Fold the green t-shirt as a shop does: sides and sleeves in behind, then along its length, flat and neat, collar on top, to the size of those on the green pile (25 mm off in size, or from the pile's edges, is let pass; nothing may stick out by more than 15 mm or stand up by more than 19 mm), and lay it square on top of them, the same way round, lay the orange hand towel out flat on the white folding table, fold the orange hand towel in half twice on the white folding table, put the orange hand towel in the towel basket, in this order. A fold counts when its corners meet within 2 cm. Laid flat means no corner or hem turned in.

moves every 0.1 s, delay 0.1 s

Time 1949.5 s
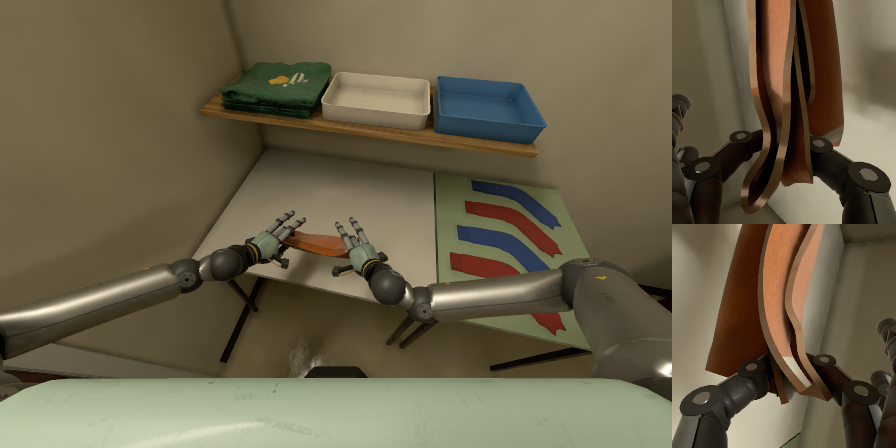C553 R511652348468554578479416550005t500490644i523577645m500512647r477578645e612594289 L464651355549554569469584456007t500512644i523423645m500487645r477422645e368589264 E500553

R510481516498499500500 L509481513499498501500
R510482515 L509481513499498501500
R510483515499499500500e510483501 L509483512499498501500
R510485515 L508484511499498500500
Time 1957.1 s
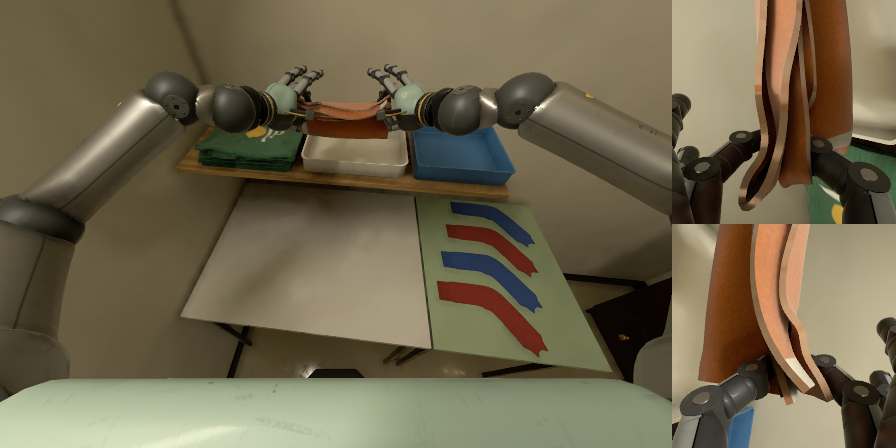C553 R528572395458538582482407533005t500490644i523577645m500513648r477578645e623554294 L481571396545538581481593467007t500512644i523423645m500487646r477422645e387570300 E500553

B543509478
B537508480
B530506484
B523505488
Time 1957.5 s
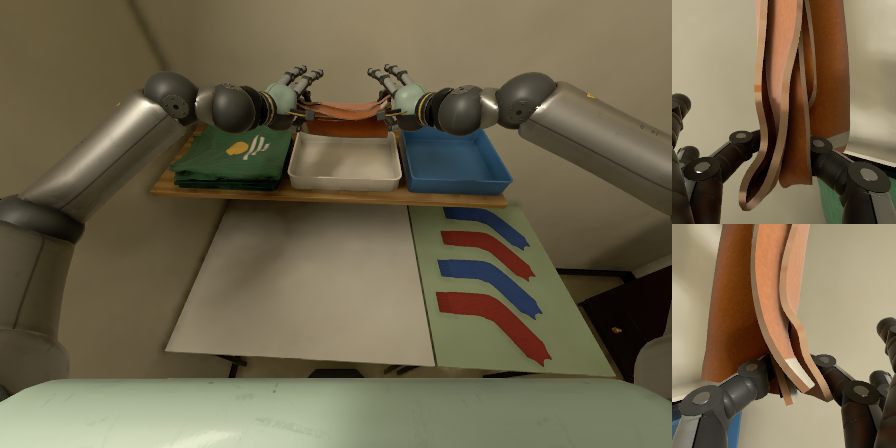C553 R528572395458538582482407533005t500490644i523577645m500513648r477578645e622554292 L481572395545538581481593467007t500512644i523423645m500487646r477422645e387569297 E500553

B515503493
hold
hold
hold
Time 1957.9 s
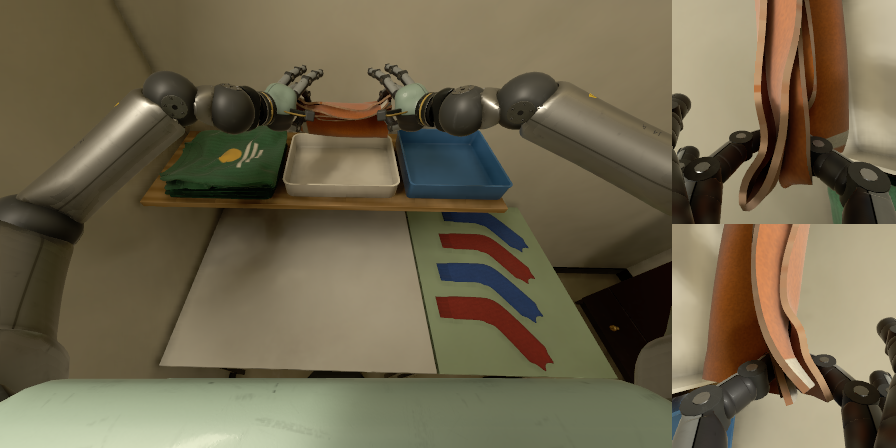C553 R528572395458538582482407533005t500490644i523577645m500513648r477578645e623554293 L481571395545538581482593467007t500512644i523423645m500487646r477422645e387569299 E500553

hold
hold
hold
hold
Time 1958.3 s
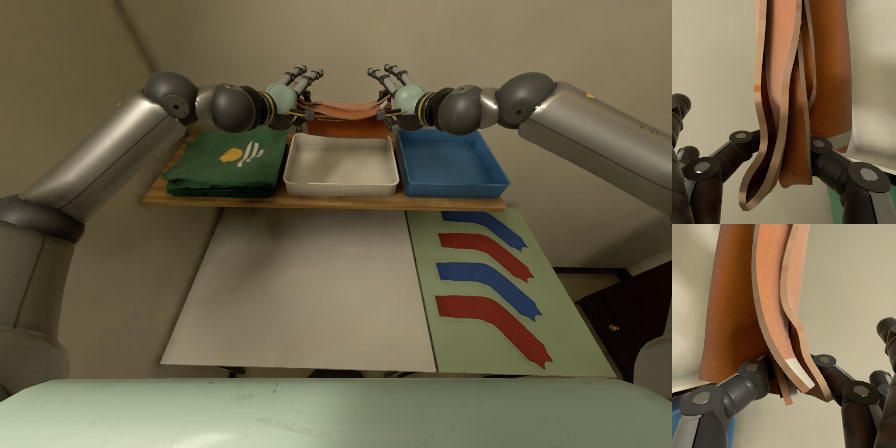C553 R528572396458538582482407533005t500490644i523577645m500513648r477578645e622554294 L481571396545538581481593467007t500512644i523423645m500487646r477422645e387570301 E500553

hold
hold
R500498497 L500498497
hold
